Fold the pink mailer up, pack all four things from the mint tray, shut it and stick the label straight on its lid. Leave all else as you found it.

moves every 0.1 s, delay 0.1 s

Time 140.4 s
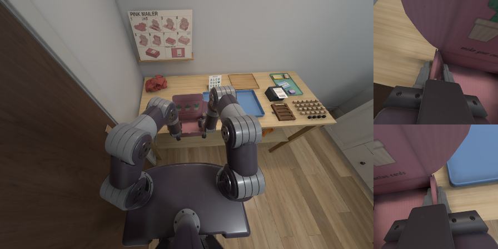C559 R526703380493572569599500511014e532592332 L472701373485570569599505517032e475593316

L498499499499502499500
L498499499500501499500
hold
L498500501499502500500
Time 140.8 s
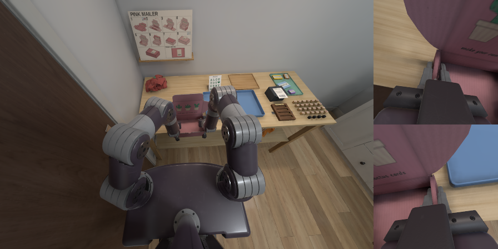C559 R527703380492572569599500511014e533592333 L472700373490570571599500513019e473593316

L498499501499504498500
L498500500498499502500
L498500499498494506500
L498500499499495506500
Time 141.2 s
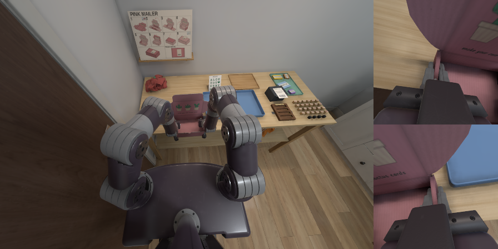C559 R527703380493572569599500511014e532592332 L472700373490571570599501513014e472592316

hold
hold
hold
hold
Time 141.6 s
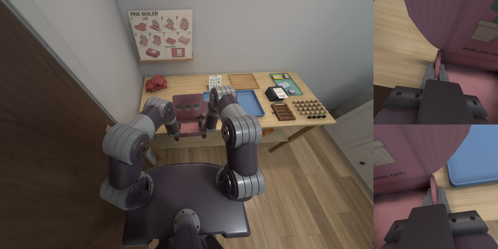C559 R527703380493572569599500511014e532592332 L471700373489571570599503513014e473592316

L497500500500497501500
L493500499499496502505
L492501499
L493503500
R501504499 L494506499
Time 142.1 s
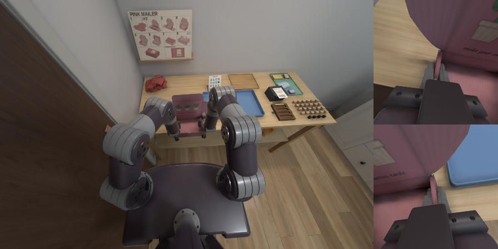C559 R526703380492572569599500511014e531592332 L470700373486571569599505515015e472592317

L494511499
L494515499
L494517499
L494516499
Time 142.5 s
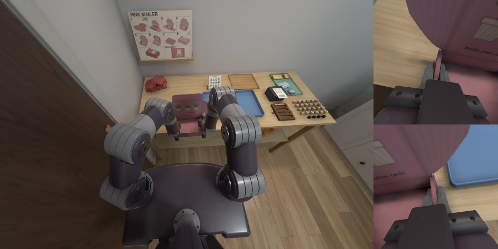C559 R526703380492572569599500511014e531593333 L470702373487570570599504515016e472594318

hold
hold
L496506499500499500500
L499501499500501499500
L501496499501502498500
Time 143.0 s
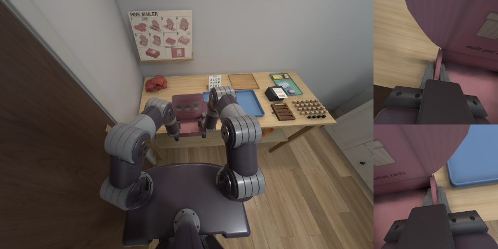C559 R526703380492572569599500511014e532592332 L470702373488571569599503514015e472594317

L502492499501502498500
L501492500501501498500
L500496500501500499490
L500498500
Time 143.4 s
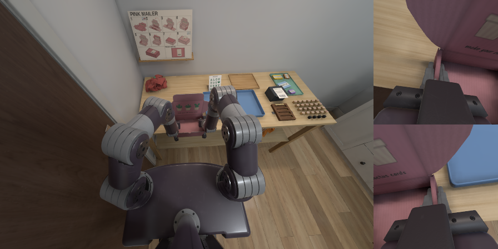C559 R526702380491572569599501511014e532592332 L471701373491571570599501511014e471592316

L500498500
hold
R500502499 L500496500
R500494499 L500489500
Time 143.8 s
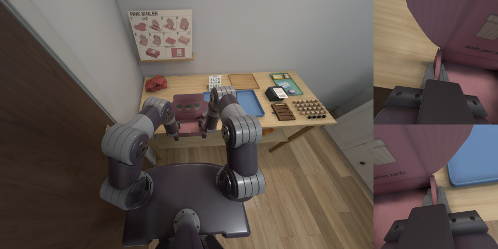C559 R526702379491571569599501511014e532592332 L471700372491571570599502511013e471592316

R498484499 L499481500
R492477499 L492477500500500498500
R484476499501501499500 L484477501
R473478500501502499500 L474480503499500498500
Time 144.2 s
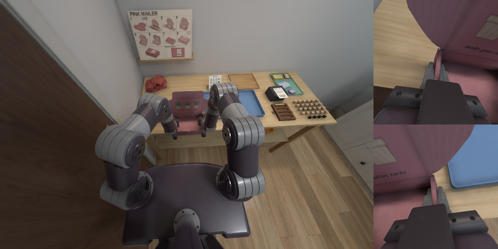C559 R523694379492571570599501510014e529585329 L468692373492570571600501510013e467584314

R465481501 L466482505499501499500
R461483501501502500500 L462483505499501499500
R463484500 L464484504
R477490499 L477490501499500499500
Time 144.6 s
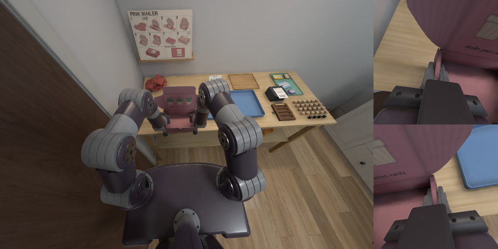C559 R509687379495571570600501506014e518578323 L454685375495570571600500507013e455578313

R492496499
hold
L502499500
hold
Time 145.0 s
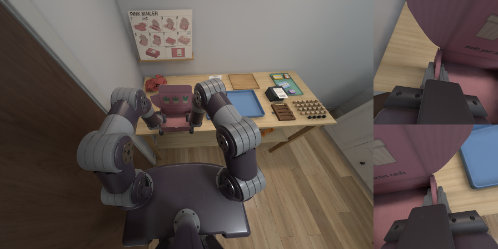C559 R506686380495571570600501507014e516578322 L451684375495570571600501507013e453577312

R499499499501500499500 B501496500
B504490500
B507483500
L504499501499499500500 B509476500
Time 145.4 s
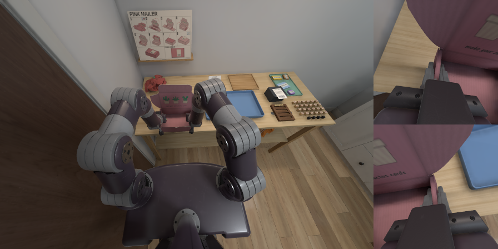C559 R507686380495571570600500506014e518578323 L452684375495570571600500507013e455577313

B511468500
B514462501
B516456501
B518451500
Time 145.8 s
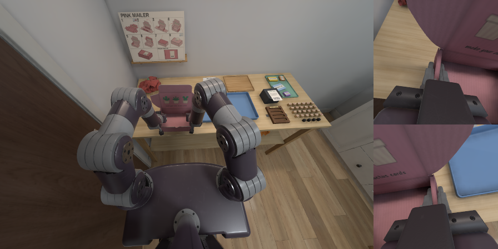C559 R507686380495571570600501506014e517578323 L452684375495571571600501507013e454577313

B519446500
B521442501
B522439501
B524436500
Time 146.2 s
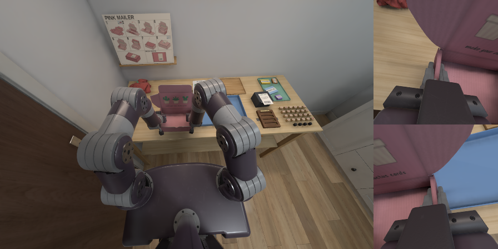C559 R507686380495572570600501506014e517578323 L451684375495571571600501507013e454577313

B524433500
B525432501
R501499499 B525432501
B524433500
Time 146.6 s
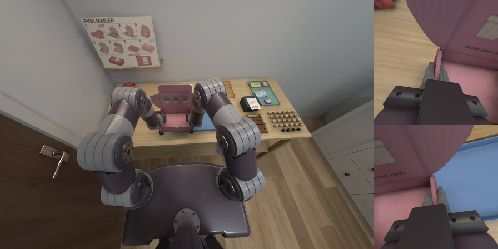C559 R506686380495572570600501506014e516578322 L451684375495571571600501507013e453577312

B524434500
B523436501
B522439501
B521443501
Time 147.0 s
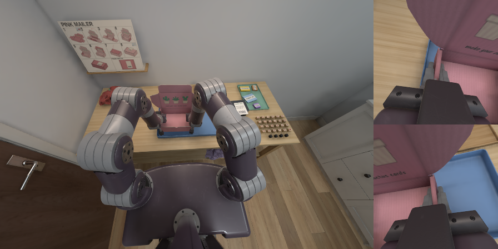C559 R506686379495572570600501506014e516578322 L451684375495571571600501507013e453577312

B520447500
B518452500
B516457500
B513463501
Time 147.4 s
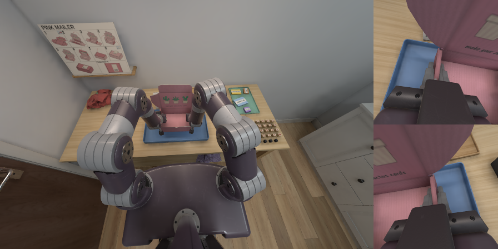C559 R506686379495572570600501506014e516578322 L451684375494571571600501507013e453577312

B511470501
B508477500
B506484500
B503491500
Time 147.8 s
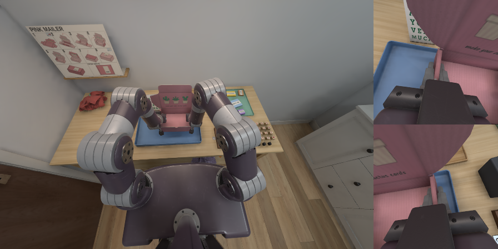C559 R506686379495572570600501507014e516578322 L451684375494571571600501507013e452577312

hold
hold
hold
hold
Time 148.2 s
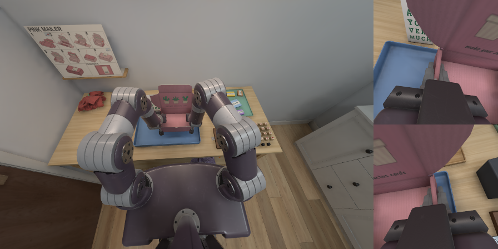C559 R507686380495571570600501507014e517578323 L452684375495571571600501507013e454577313

hold
R504513500 L504512500
R506525500 L507524500
R507530500 L508529501
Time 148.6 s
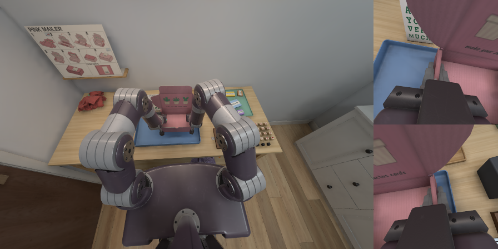C559 R508691380495571570600501506014e517583325 L453690376495571571600501507013e454582315

R507527500 L507527501
R505521499 L505521499
R504514499502500499510 L503514498500500499510
R504506499502500499503 L500509499500500500500
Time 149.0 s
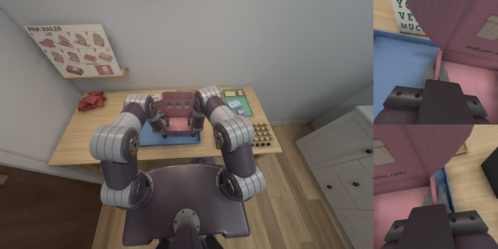C559 R510701380495571570600501506015e517592328 L455699376495570571600500506023e456591318

R504500499502499499500 L497507498500499500500
R504504499 L497508499
R502508500 L499509499
R502509499 L499509499500500500492
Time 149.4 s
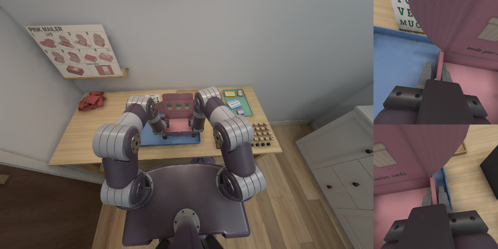C559 R511701382495570571600500507017e518593330 L454702377495570571600500507024e456594320

hold
hold
R502507500
hold
hold
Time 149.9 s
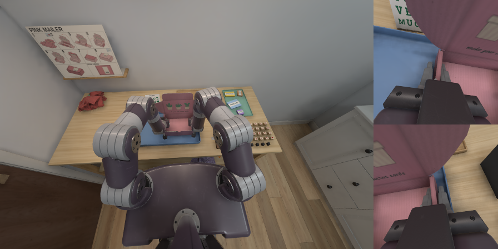C559 R510702381495571570600500507017e517593330 L454702377496571571600500506019e455594320

R501502500503500500515 L498502500501499501513
R500495498502499500500 L499495497500499501500
R501481486497498501500 L501481486496500499500
R502465473493498502500 L502467472492501498500
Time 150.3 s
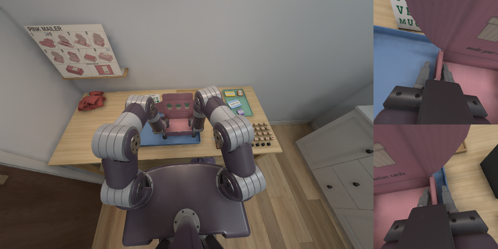C559 R511699377494573568600500508032e518588326 L455699373496573568600500507032e456589316

R503458465492498502500 L502461462491501499500
R505460464492498501500 L501462461492501499500
R509463465 L499466462495500499500
R513465467497500500503 L495470462497500500500
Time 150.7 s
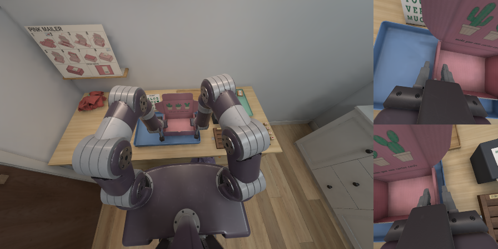C559 R513682363492580560599503510032e523568317 L455683358498580560600498506032e454569306

R522468471496501498500 L486472462496499502500
R531469477493501497505 L476474464494499503503
R539472483490501496500 L468478468491499504500
R543474487489501496503 L462482470489499505500
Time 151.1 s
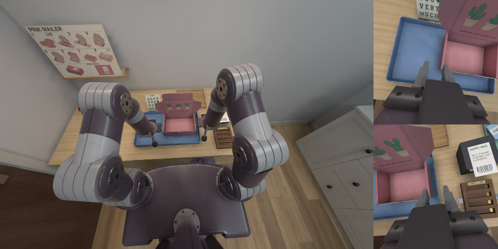C559 R526669354495585552600500509038e533553306 L446672343495585553600502506035e449556294

R545475490488501496500 L460483472488498505500
R546475490488501496503 L459482472487498504504
R546475489488502496500 L459482472487498503500
R546475488487502497503 L458482471487499503500
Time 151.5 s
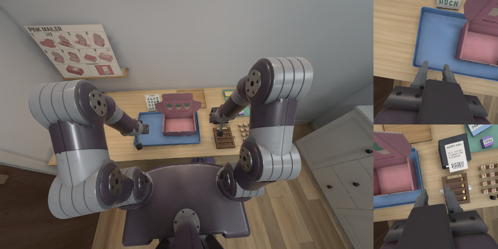C559 R544658349500593537600496508044e543543295 L429664332490592537599508508039e442547283

R548475489487502497500e511492491 L456483471487499502500e484482490
R547477490488502497500e514494485 L455483470488499500504e484484490
R530485493492502497500e507499490 L454484469488498499500
R511494496e502501496 L455484468488498498500
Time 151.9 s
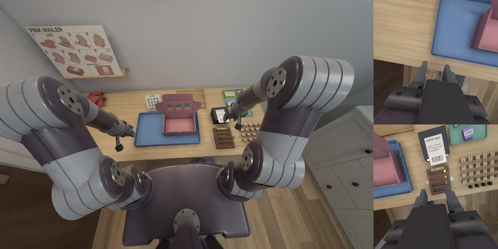C559 R560650346503598522600495507047e549540289 L412657320490597521599508507043e437542276

Re500499501 L456483469488499498500
L458483470488499497504
L459483471489499496500
L462483473490499495500
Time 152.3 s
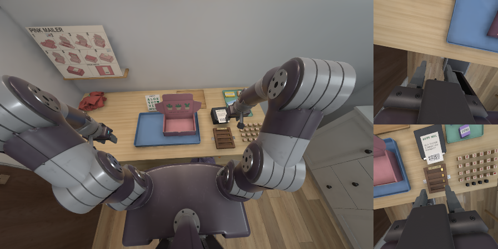C559 R561650346505598521600494507047e549541289 L395650308497600506600503507047e431540274

L477489482
L492496492497500500500
hold
hold
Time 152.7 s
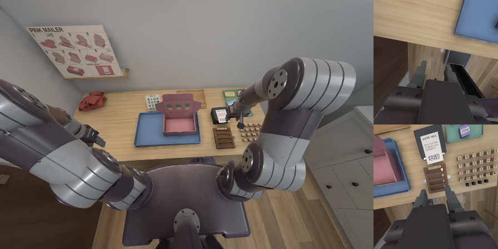C559 R561650346505598521600494506047e549541289 L389648304499600501600500507047e428540273

hold
hold
R500501499e501501500 L500501499e501504499
R501506499e501507500 L500506499e501509499
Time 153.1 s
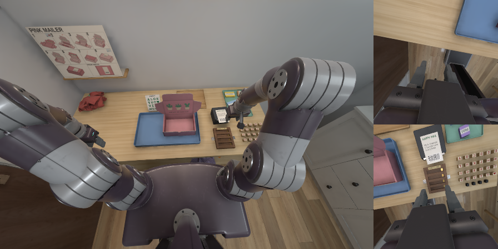C559 R561650346505598521600494506047e549541289 L389647304499600501600501507047e428541273

R501514499e501513501 L500513499e499514500
R500520500e501517504 L500520500e497517502
R500520500e501517504 L500520500e497518502
R500517500e501516501 L501517500e499516501
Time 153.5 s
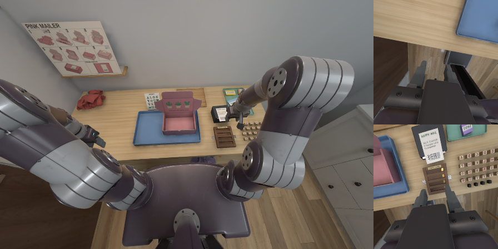C559 R561651346505598521600494506047e549541291 L389649304499600501600501507047e427541274

R501513499e500515499 L501513499e501514499
R501513499e500514499 L501513498e500515499
R500514499e500514499 L500513499e500515500
R500515499e500515500 L500514500e499515500
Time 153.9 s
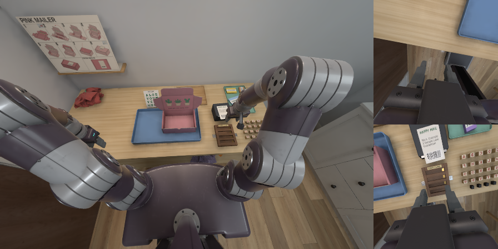C559 R561651346505598521600494506047e549541291 L389649304499600501600501507047e427541274

R500514499e500514499 L500514500e500515500
R501514499e500515500 L500515499e500515500
R501515499e501515500 L501515499e500515500
R500515499e500515500 L501514499e500515500
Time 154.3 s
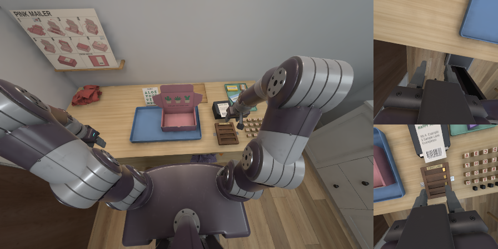C559 R561651346505598521600494506047e549541291 L389649304499600501600501507047e427541274

R500514499e500514500 L500513499e500515500
R500512500e500514499 L500513499e500514500
R501513500e500514499 L500513499e500514500
R501513499e500514499 L501513499e500515500
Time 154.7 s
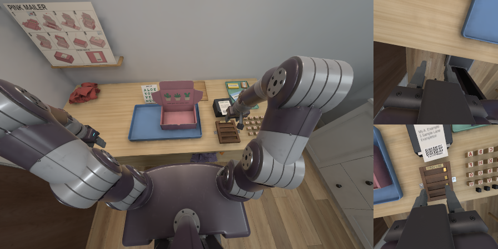C559 R561651346505598521600494506047e549541291 L389649304499600501600501507047e427541274

R500512499e500513498 L501511500e501514499
R500507499e499511495 L500506500e503512498
L500502499
hold
